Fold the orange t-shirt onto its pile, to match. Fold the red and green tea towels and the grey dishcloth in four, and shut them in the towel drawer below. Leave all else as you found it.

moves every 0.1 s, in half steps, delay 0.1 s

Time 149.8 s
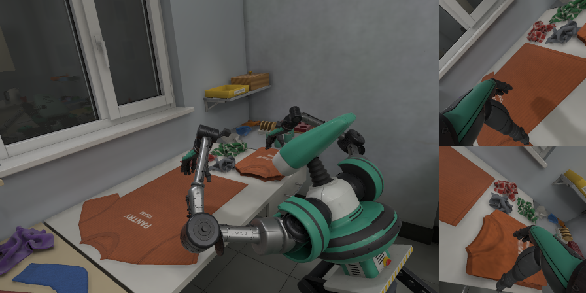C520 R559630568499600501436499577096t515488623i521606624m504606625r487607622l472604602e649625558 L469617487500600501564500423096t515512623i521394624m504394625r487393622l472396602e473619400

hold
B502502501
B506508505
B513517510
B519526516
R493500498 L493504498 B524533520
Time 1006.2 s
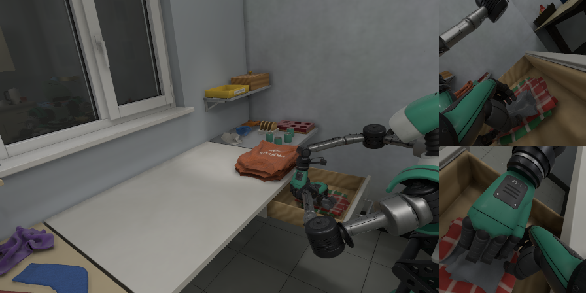C520 R588679537532590528437543436032t515523624i521571625m504570626r487571622l472573610e668614544 L604679524523590537440543433032t515477624i521430625m504430626r487430621l472427609e562637409

R492454490494500507500 L491454488494502507500e490464497
R496452495493500509500 L493452494490500508500
R499450496489500511500 L497448497488500509500
R499448496487500511500e517482511 L499448498487500509500
R499450498489500511500 L499448498487500511500
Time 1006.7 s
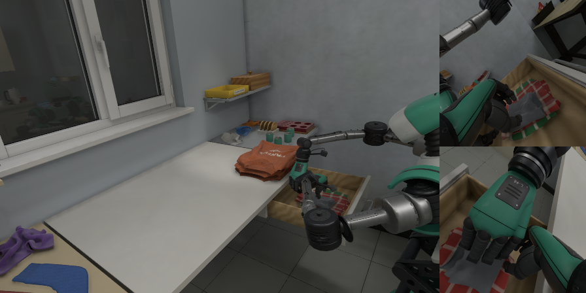C520 R586667535526594522434533433032t515523624i521571625m504570626r487571622l472573610e671611546 L602667521517594530437534430032t515477624i521430625m504430626r487430621l472427609e560628410

R499450498489500511500 L499448498489500511500
R501452497489500511500 L501450497491500510500
R500450496491500510500 L501450497491500510500
R500450496490500508500 L502450495490500508500
R500454496492500507500 L502454495490500508500
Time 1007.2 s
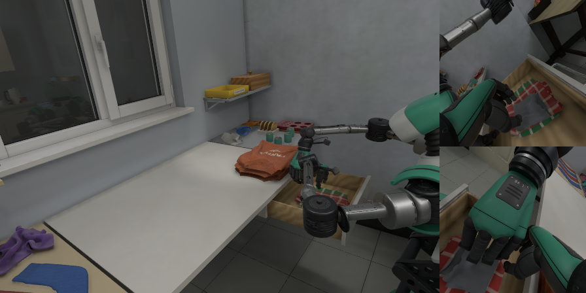C520 R586654534517598513432521430032t515523624i521571625m504570626r487571622l472573610e675608548 L601654520508597521435521427032t515477624i521430625m504430626r487430621l472427609e560620414

R503462497492500507500 L502460495492500507500e500470511
R503470497 L501470497493500505500e500474511
R503480497496500501500e507492502 L501478497
R501490497498500501500e502490499 L500490500498500501500
L500494500
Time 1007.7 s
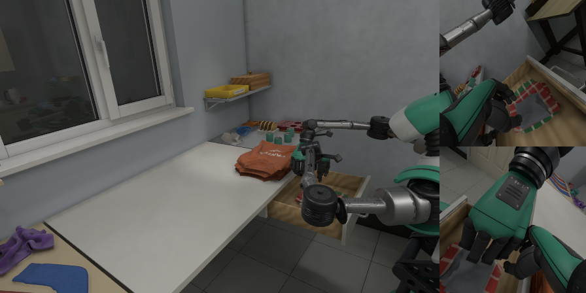C520 R586647533513599508431514429032t515523624i521571625m504570626r487571622l472573610e677606549 L602646519504599515434514426032t515477624i521430625m504430626r487430621l472427609e560615416

R500498500
hold
R499498498
R501488497e500510500 L502488499e503510501
R501472497501500502500e497514493 L503472497501500502500e506514504
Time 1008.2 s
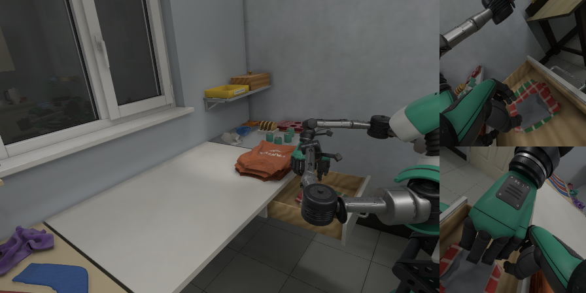C520 R586646533512599508431514429032t515523624i521571625m504570626r487571622l472573610e677607549 L602646519504599515434514426032t515477624i521430625m504430626r487430621l472427609e560616416

R501456497e496504484 L503458497e513502506
R503444497503500501500e493490475 L503448497e517490506
R504440499e491482471 L502440499501500502500e520484507
R500448500e491474471 L502448499e519478505
R498458501500500500500e494470472 L500458500e518476502
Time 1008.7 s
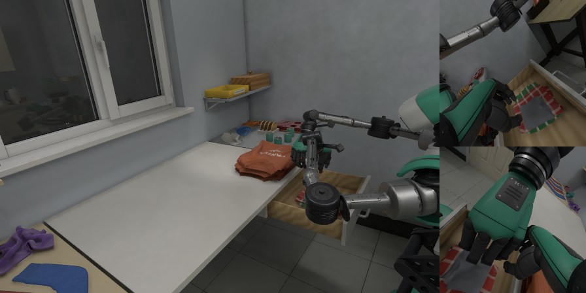C520 R586633532511599508431514429032t515523624i521571625m504570626r487571622l472573610e675604543 L602633519503599516434514426032t515477624i521430625m504430626r487430621l472427609e564613418

R500462500e494468474 L500462500e517474500
R500462500e496466474 L500460500e519470499
R500458500e496462472 L502458499e520468501
R500458500e493460471 L500458500e520468501
R500458500e493460471 L500460500e520470501
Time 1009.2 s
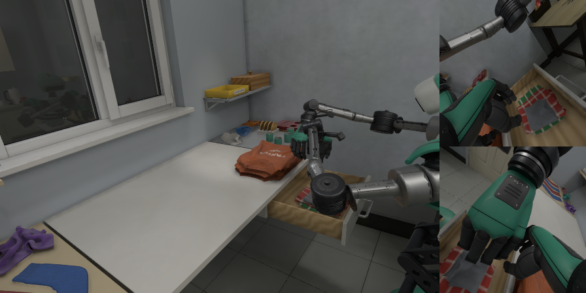C520 R586622532511599508431514429032t515523624i521571625m504570626r487571622l472573610e674594536 L602622519503599516434514426032t515477624i521430625m504430626r487430621l472427609e569605418

R500462500e493460471 L500462500e520472501
R500460500e492460469 L500460500e520472503
R500462500500500500500e490460468 L500462500499500498500e521474505
R498470501e490462468 L500470500e523478504
R499484503499500498500e492474473 L499484503e521492505
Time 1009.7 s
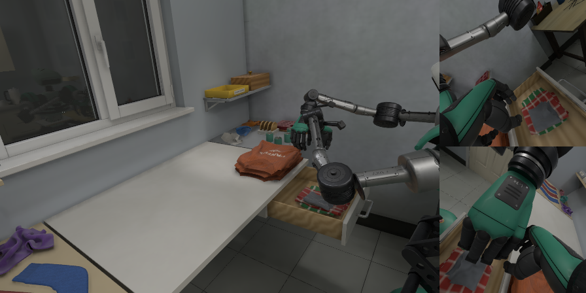C520 R586612532512599508431514429032t515523624i521571625m504570626r487571622l472573610e672584528 L602612519504599516434514426032t515477624i521430625m504430626r487430621l472427609e574599419

R498498501e492494484 Le516504507
hold
L498500501
hold
hold
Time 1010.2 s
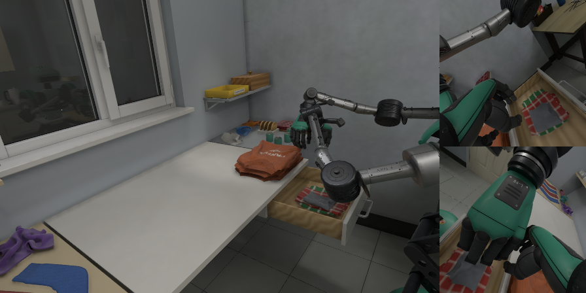C520 R586612533513599507431514429032t515523624i521571625m504570626r487571622l472573610e671583526 L601612519504599515434514426032t515477624i521430625m504430626r487430621l472427609e576600419

B500501500
B498509500
R500498500 L500498500 B496521500
B494534500
B493542500
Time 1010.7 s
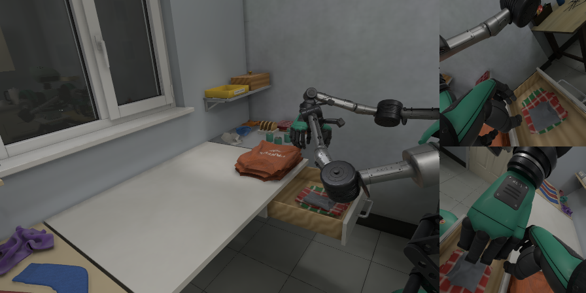C520 R583612529512599507431513429032t515523624i521571625m504570626r487571622l472573610e666583520 L599612516503599515434514426032t515477624i521430625m504430626r487430621l472427609e571600413

B492547500
B492547500
B493543500
B494535500
B496523501
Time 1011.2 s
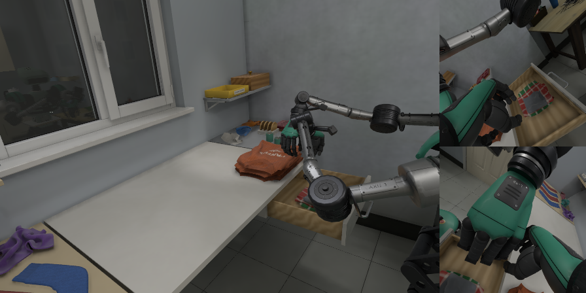C520 R568611509513599508431514429032t515523624i521571625m504570626r487571622l472573610e652583502 L584611496504599516434514426032t515477624i521430625m504430626r487430621l472427609e557600395

L503498503498500501500 B498510501
L507498506
hold
hold
hold
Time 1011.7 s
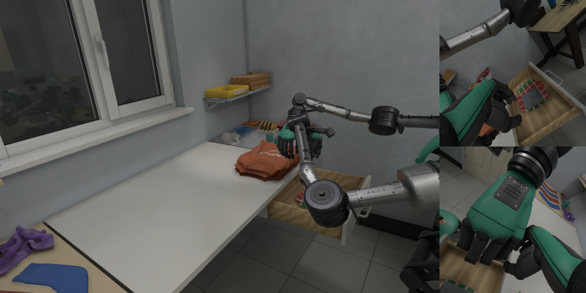C520 R566611507512599507431514429032t515523624i521571625m504570626r487571622l472573610e651583500 L582611494504599515434513426032t515477624i521430625m504430626r487430621l472427609e556599393

hold
hold
hold
hold
hold
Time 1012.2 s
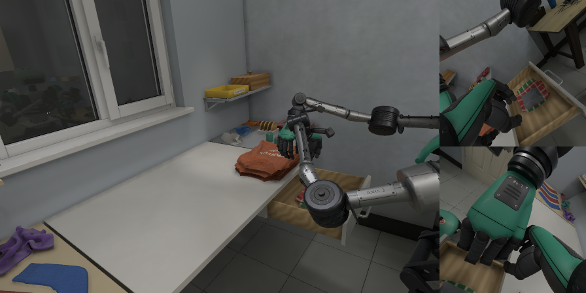C520 R566611506512599508431514429032t515523624i521571625m504570626r487571622l472573610e651583500 L582611493504599515434514426032t515477624i521430625m504430626r487430621l472427609e556599393

R502500499i500499500l500499500 L499500496
R509502507499504503500 L492498490497498499500t500501500i500499500m500499500r500499500l500499500
R521508515498508505500i499500500r500499500 L486498480497494499500t500502500i500498500m500497500r500497500l500497500
R534514528497514508500t500505500i500498500m500498500 L475498469495490498500t500503500i500497500
R545518534495520510500t500501500i500499500l500499500 L466500457492488497500t500502500
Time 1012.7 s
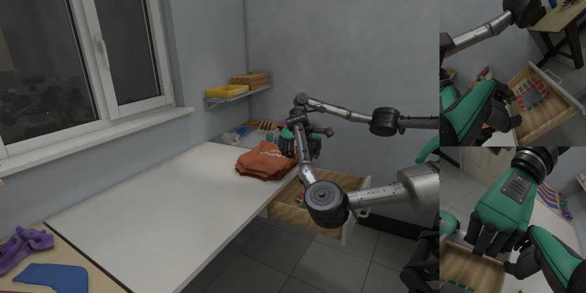C520 R568613509510599506428512432032t515523624i521570625m504570626r487570621l472572610e656588504 L579611490504599514436513424035t515478624i521428625m504428626r487428622l472426610e555599389

R554522539494524511500t500503500i500498500r500499500 L461500449490486497500t500504500i500496500m500497500r500496500l500496500
R559528542492526514500t500506499i500496499m500497499r500499500l500498500 L459498443490484497500t500502500i500498500m500498500r500498500l500498500
R561532541493526516500t500501500i500499500m500499500r500499500 L462498446493484498500t500505500i500495500m500495500r500495500l500495500
R560534539495528515500t500498500r500499500 L464500450496484500500t500502500i500499500m500498500r500498500l500498500
R562534532494528513500t499497501r500499500 L468500455496484501500t500506500i500495500m500494500r500494500l500494500
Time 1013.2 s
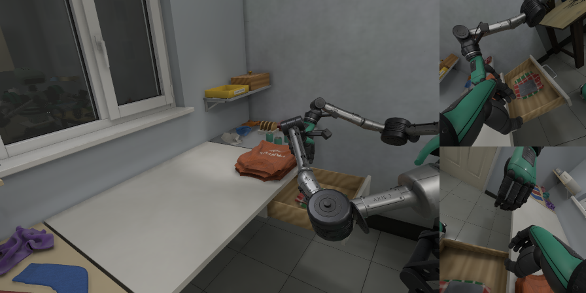C520 R582619519498600500414499449024t515528624i521567625m504567625r487569621l472571610e678604513 L570611477505600508447509415045t515483624i521423625m504423626r487423622l472421610e553598376

R565536524494528513500r500499500l500499500 L469500458496484501500t500502500i500499500m500498500r500498500l500499500
R567540517494528513500t500504500i500498500m500499500r500499500 L472502461498484501500t500506500i500494500m500494500r500494500l500495500
R570540514494528513500t500502500r500499500l500498500 L472502461498482501500t500502500i500498500m500499500r500499500l500499500
R569540508494528513500t500504499m500498500r500499500e610530485 L475502463498482501500t500507500i500493500m500494500r500494500l501497500
R568540504495528515500t500500499i500501500m500499500r500498500 L476502466498484501500t500502500i500498500m500499500r500499500l500499500
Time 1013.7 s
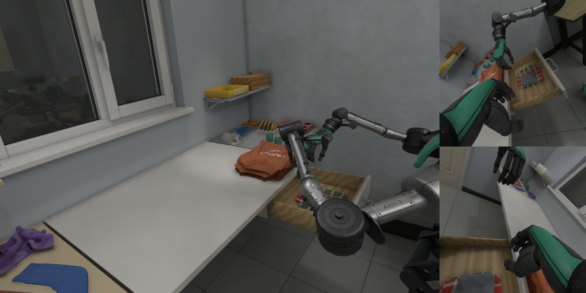C520 R598629525486599497405485473023t515528624i521566625m504567625r487567621l472569610e705615512 L562612466503600507461507408055t515488624i521418625m504418626r487418622l472416610e553596363

R564540499495528515500t500499500i500499500r500499500 L477502468498486501500t500507500i500493500m500493500r500493500l501496500
R561538496497528514500i500501500r500499500l500499500 L477502468498486501500t500502500i500498500m500498500r500498500l500496499
R555536494497526514500t500503500i500498500m500499500r500499500 L480502469496484501500t500506500i500494500m500494500r500494500l501496499
R552534491499526515500t500501500m500498500l500498500 L480502471496486501500t500503500i500498500m500497500r500498500l500497499
R551532487499528515500t500502500r500499500 L481502473496486501500t500505500i500495500m500495500r500495500l499493498
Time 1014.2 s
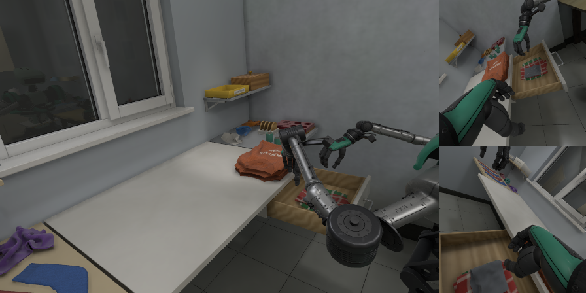C520 R613639524472596499404472498021t515529624i521565625m504565625r487565621l472568610e732618503 L556613458501600505474505404069t515495625i521411625m504411626r487411622l473412610e555593354

R550528485500528517500t501507498i500496499m500497499r500499500 L484500474498486501500i500497500
R549528481502528516500t500501500i500499500m500499500r500499500 L484500476496486501500t500504500i500496500m500496500r500496500l499495498
R549528477505528518500t500504499i500497499m500498499r500498500l500499500 L484502476496488501500i500497500r500497500
R548528475505526518500t500497501i500501500m500501500 L485502478496488501500t501504500i500497500m500496500r500496500l500496498
R548530473505526518500t500502500i500498500m500499500l500498500 L486500475497486499500i500497500l500496498
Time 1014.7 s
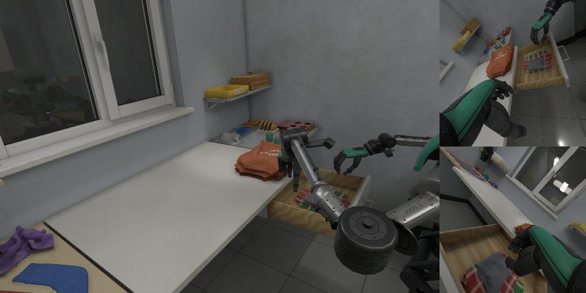C520 R626646521458590510412457521014t515533623i521562625m504562625r487564621l472566610e751616489 L552613452500600502485502401080t514500625i521406626m504406626r487405622l472406607e556590347

R549532472506528517500t500498501i500501501 L484500476497486499500t500503500i500497500m500497500r500497500l500496498
R551534472506528517500t500502500r500499500l500498500 L484500476498488501500t500503500i500497500m500497500r500497500l499495498
R552538469506526515500t500508498i500496499m500497499 L484502476498488501500t500503500i500497500m500497500r500497500l499495498
R554544467508524514500t499500500i500499500m499500500r500499500 L484502474498486501500t500503500i500497500m500497500r501497500l499495498
R561548457510524515500t500503499i500497499m500499500 L483504472500484500500t500503500i500497500m500497500r501497500l500496498
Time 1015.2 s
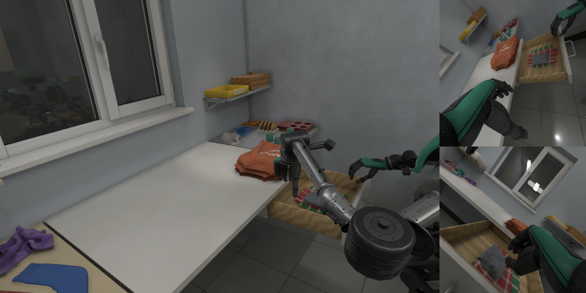C520 R639654514449582526427443537009t515537623i521560625m504561625r487562621l472564610e758625454 L548614445500600500497500400090t515506625i521400625m504401626r487400622l472401605e559585340

R566554449510526515500t500496502i500501501m500500501r500499500 L481504469500484500500t500503500i500497500m500496500r500497500
R566562444509524513500t501500500i500499500 L481504469500484500500t500503499r500497500l500497498
R559568447507518512500t501505498i500497499m500499499 L482504470500484500500t500503499i500498499m501497499r500497500l500498499
R546576459505512507500t500499500i501500500m500499500 L484504476500486500500m501498499r500497500l500498499
R532580473501506504500i500501500m500501500 L488502481500488500500m500498500
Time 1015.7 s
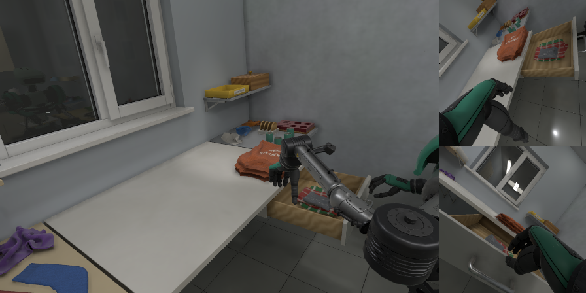C520 R655669501445572542443431544006t516538623i521558624m504560625r487561621l472564610e758619424 L543615438500600500512500401096t515510624i521399626m504396625r488396622l472399604e563578332

R520580484i500502501m500501501 L493500488500490500500t500502500i500495499m500498500r500498500l500498499
R511574489 L495498491500492500500t500501500i500496499m500499500r500500499
R507560495 L495498493498494501500t500501500i500496499m500499500r500499500l500499499
R504544499 L498500494500496500500
R502524499 L499500498500498500500
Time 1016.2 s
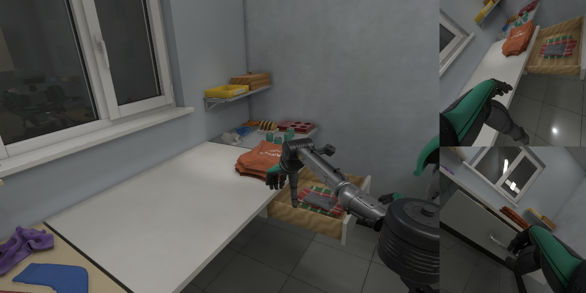C520 R659687498445572543444430545012t515534624i521560625m504561626r487561621l472564610e755623426 L541615435500600500519500402096t515512623i521395625m504394625r488393621l472397603e565575329

R500508500
hold
hold
R498502501
R495504504
R494506507
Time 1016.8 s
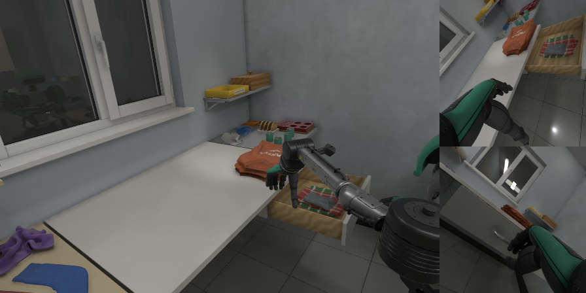C520 R659690498445572543444431545012t515534624i521560625m504561626r487561621l472564610e754624427 L541615435500600500520500402096t515512623i521396625m504394625r487393622l473399604e565575329

R492506507
R490506508
R488506509
R488506509
R488502509
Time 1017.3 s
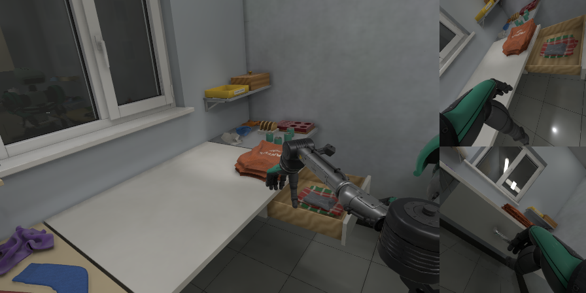C520 R656692500445572543444431545012t515534624i521560625m504561626r487561621l472564610e752627428 L541615435500600500520500402096t515512623i521396625m504394625r487393622l473399604e565575329

R488500509
R487498511
R485500512m500501500
R482500515
R479502517
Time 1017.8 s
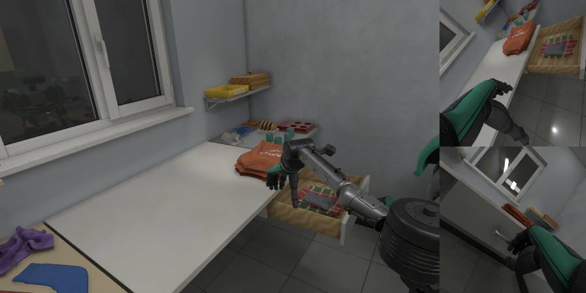C520 R653691503445572543444430545011t515534624i521560625m504559625r487561621l472564610e750630430 L541615435500600500520500402096t515512623i521396625m504394625r487393622l473399604e565575329

R476500520m500503501
R474502521
R473500523
R469500525m500504502
R468500527
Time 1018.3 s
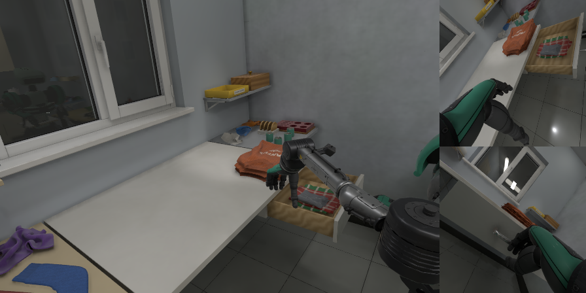C520 R647691507445572543444430545011t515534624i521560625m504559624r487561621l472564610e746634433 L541615435500600500520500402096t515512623i521396625m504394625r487393622l473399604e565575329

R466500528m499504502
R466500528
R466500528m499504501
R468500527
R468500529
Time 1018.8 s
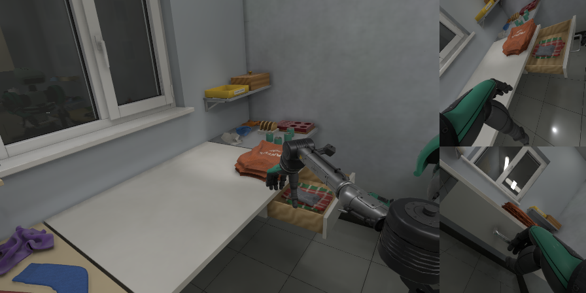C520 R638691514445572543444430545011t515534624i521560625m504560625r487561621l472564610e739639438 L541615435500600500520500402096t515512623i521396625m504394625r487393622l473399604e565575329

R468500529
R468500527
R466500528m500504502
R466500528
R468500527
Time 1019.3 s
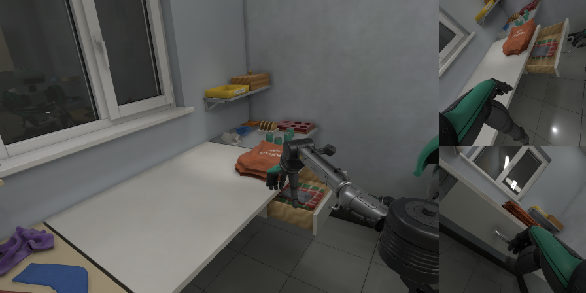C520 R630691521445572543444430545012t515534624i521560625m504561625r487561621l472564610e733643444 L541615435500600500520500402096t515512623i521396625m504394625r487393622l473399604e565575329

R468500527
R468500527m500503501
R468500527
R468500527
R468500527
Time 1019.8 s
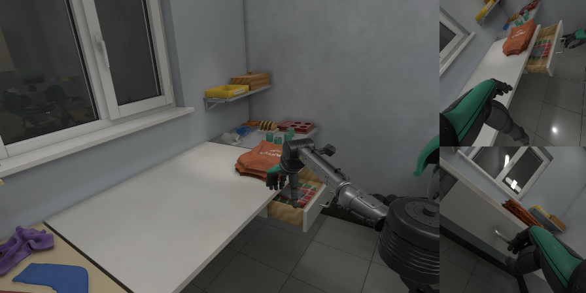C520 R622691527445572543444430545012t515534624i521560625m504560625r487561621l472564610e725646450 L541615435500600500520500402096t515512623i521396625m504394625r487393622l473399604e565575329

R468500527
R468500527
R466500528
R466500528
R468500527
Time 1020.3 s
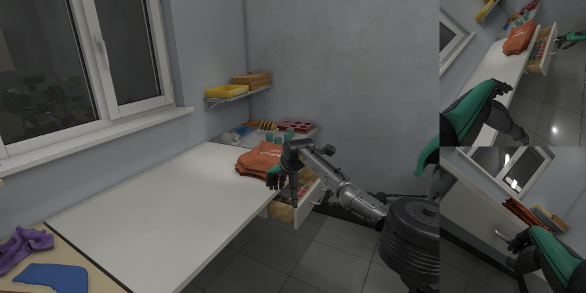C520 R613691534445572543444430545012t515534624i521560625m504560625r487561621l472564610e717648456 L541615435500600500520500402096t515512623i521396625m504394625r487393622l473399604e565575329

R468500527501500497500
R468500527
R468500527
R470500527
R470500527
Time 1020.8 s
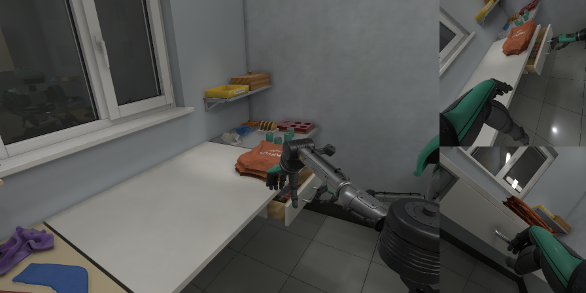C520 R605691541446572543443431544012t515534624i521560625m504560625r487561621l472564610e709648462 L541615435500600500520500402096t515512623i521396625m504394625r487393622l473399604e565575329

R471500526
R473500523
R476500520
R479500517
R482500515
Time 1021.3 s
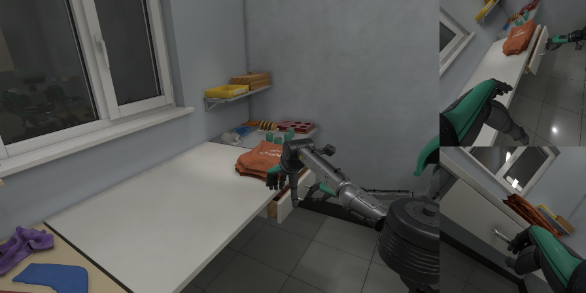C520 R598691546446572543443431544012t515534624i521560625m504560625r487561621l472564610e702647468 L541615435500600500520500402096t515512623i521396625m504394625r487393622l473399604e565575329

R486500514
R487500511
R490500508
R492500507
R495500504
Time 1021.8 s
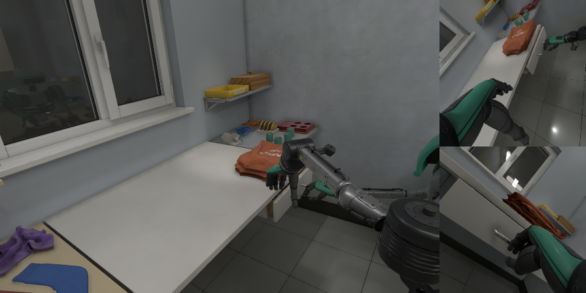C520 R595691549446572543443431544012t515534624i521560625m504561625r487561621l472564610e699646470 L541615435500600500520500402096t515512623i521396625m504394625r487393622l473399604e565575329

hold
hold
R498500501
R497500503m499503501
R495500504
R494500507
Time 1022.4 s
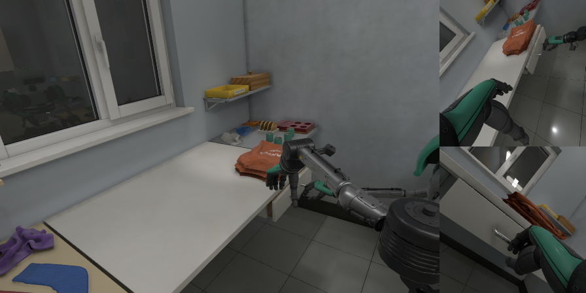C520 R594691549446572543443431544012t515534624i521560625m504560625r487561621l472564610e698646471 L541615435500600500520500402096t515512623i521396625m504394625r487393622l473399604e565575329

R492500507
R492500507
R492500507
R492500507m500504501
R492500507
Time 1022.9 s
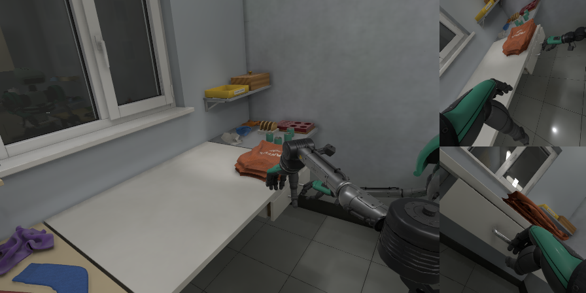C520 R592691551446572543443431544012t515534624i521560625m504560625r487561621l472564610e696645472 L541615435500600500520500402096t515512623i521396625m504394625r487393622l473399604e565575329

R492500507
R492500507m500504501
R492500507
R491500505
R493500505
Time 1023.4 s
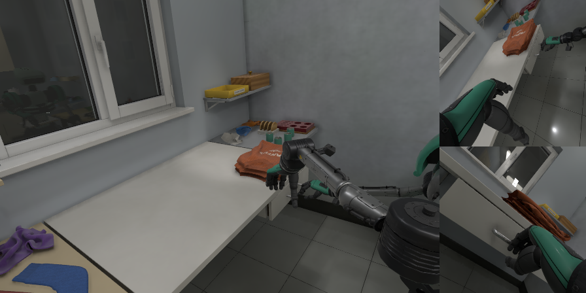C520 R590691553446572543443431544012t515534624i521560625m504561625r487561621l472564610e694645474 L541615435500600500520500402096t515512623i521396625m504394625r487393622l473399604e565575329

R493500505m500503501
R493500505
R493500505
R493500505m500503502
R493500505
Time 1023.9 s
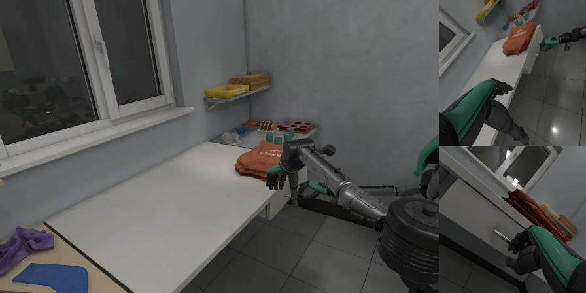C520 R589691554446572543443431544012t515534624i521560625m504561625r487561621l472564610e692644475 L541615435500600500520500402096t515512623i521396625m504394625r487393622l473399604e565575329

R493500505
R495500504500502500500
R495500504
R495502504500500500500
R493502505
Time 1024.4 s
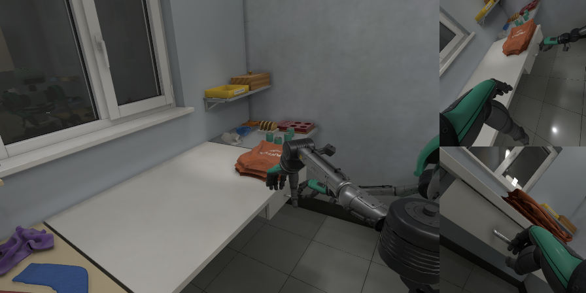C520 R588691554446572544444430545011t515534624i521560625m504558625r487561621l472564610e690643476 L541615435500600500520500402096t515512623i521396625m504394625r487393622l473399604e565575329

R493502505m500506502
R491504505
R492504507m500508503
R500502500m499510504
Ri500502500m499511504
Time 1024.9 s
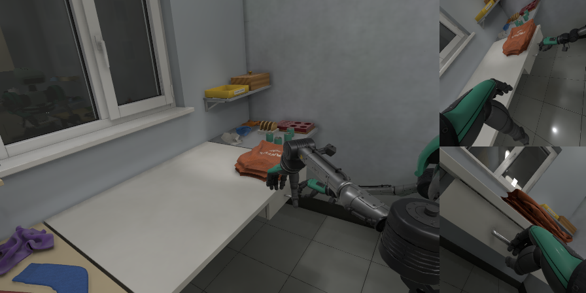C520 R588690555446571544444430544010t515534624i521559625m504557624r487561621l472564610e690643476 L541615435500600500520500402096t515512623i521396625m504394625r487393622l473399604e565575329

Rm499511504
hold
Rm500511504
hold
R496502501m500511504
R501502497m499512504
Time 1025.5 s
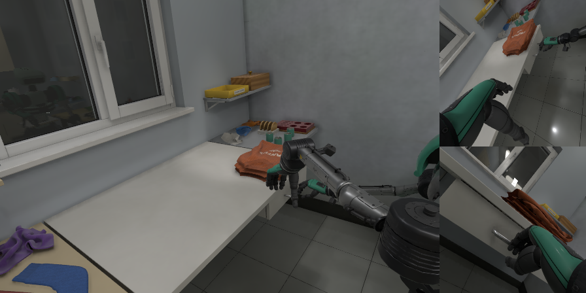C520 R588691554446572544444430545011t515534624i521561625m504558625r487561621l472564610e691643476 L541615435500600500520500402096t515512623i521396625m504394625r487393622l473399604e565575329

R508502493t500499500m499513504
R518498485
R526494479t500496500i500503500m500510501r500503500l500503500
R535494474497498499500m500501498
R538490470t500496500i500504500m500496497r500504500l500504500
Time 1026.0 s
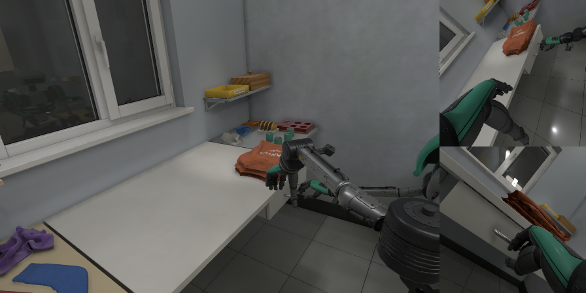C520 R592690551446572543444431545021t515531624i521562625m504572628r487562621l473565610e697646471 L541615435500600500520500402096t515512623i521396625m504394625r487393622l473399604e565575329

R537486469497498499500t500494500i500506500m500498497r500507500l500506500
R537484469497500497500m500499499r500505500l500504500
R536480471496500495500t500491501i500509501m500506500r500509500l500508500
R533476470496500495500t500496500i500503500m500502500r500503500l500503500
R530474473496500495500t500493500i500507500m500507500r500507500l500508500
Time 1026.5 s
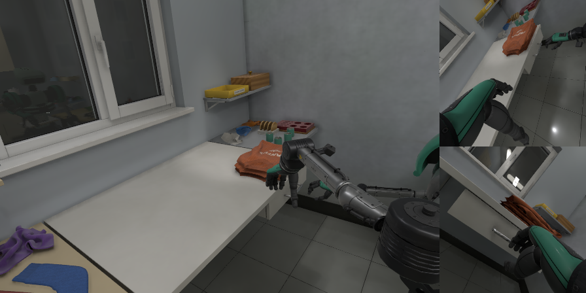C520 R602686543448575541441434546034t515523625i521571626m504572625r487572621l473573610e709648463 L541615435500600500520500402096t515512623i521396625m504394625r487393622l473399604e565575329

R529472476495500493500t500498500i500501500m500501500r500501500l500502500
R526468479495500491500t500494500i500507500m500506500r500507500l500507499
R524464480493500492500t500498500i500502500m501502500r500502500l500502499
R523460481492500490500t500493500i500507500m501507500r500507500l500506500
R523458481492500490500t500498500i500502500m500502500r500502500l500501500
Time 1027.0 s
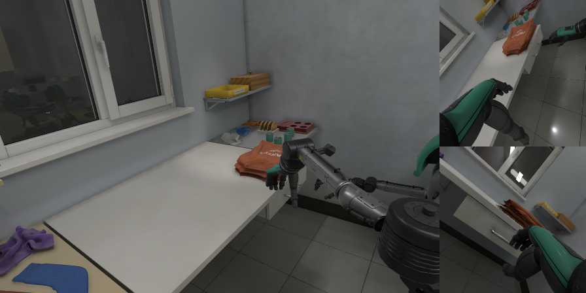C520 R609678537453580537438440550046t515517624i521577625m504577625r487578621l473580609e716648457 L541615435500600500520500402096t515512623i521396625m504394625r487393622l473399604e565575330

R520454484491500488500t500493500i500507500m500506500r500507500l501503500
R518454486491500488500t500498500i500502500m500502500r500502500l500502500
R517452487491500488500t500493500i500507500m500507500r500507500l500508500
R515454488489500489500t500498500i500502500m500502500r500502500l499503500
R513452489489500489500t500493500i500506500m500507500r500507500l500503500
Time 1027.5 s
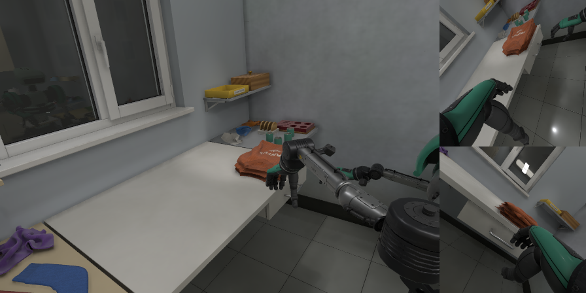C520 R615667533461587531432450554060t514509624i521585626m504585625r487585622l473588609e718648456 L541615435500600500520500402096t515512623i521396625m504394625r487393622l473399604e565575330

R512452491491500487500t501497500i500502500m500502500r500502500l500501500
R508450493491498487500t501492500i500507500m500507500r500507500l500507498
R507450495491498487500t500497500i500503500m500503500r500502500l500505498
R507454495491500488500t500493500i500507500m500507500r500507500l499508497
R505462496492500490500t500497500i500503500m500503500r500503500l499504499
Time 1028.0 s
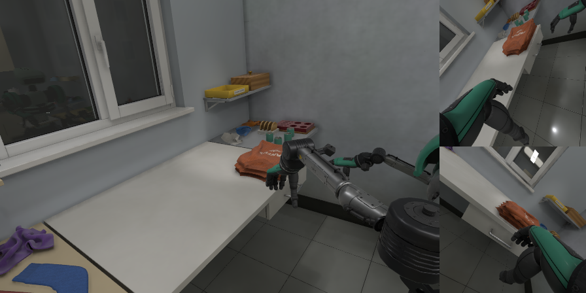C520 R618655531471593523427463557074t515502625i521591626m504591625r487592622l473592608e715647462 L541615435500600500520500402096t515512623i521396625m504394625r487393622l473399604e565575329

R503470497493500492500t500492500i500508500m500508500r500508500l499506497
R502478499t500489499i500507500m500511500r500510500l500508496
R500488500497500497500t500490498i500507499m500511499r500508500l500508496
Ri500506499m500507500r500506500
R500500500500500500500r500503500
